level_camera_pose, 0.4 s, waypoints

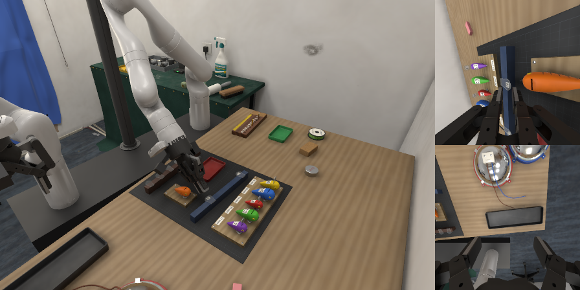R -334 304 287, 0 100 0, -66 0 -75, 85. L -56 515 550, 51 71 -49, -51 71 49, 16. Camera 576, 0 56 83, 100 1 0
R417576322500600500434500425085 L486629388551571451449571549016

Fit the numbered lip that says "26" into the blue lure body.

L489633384551571451449571549016
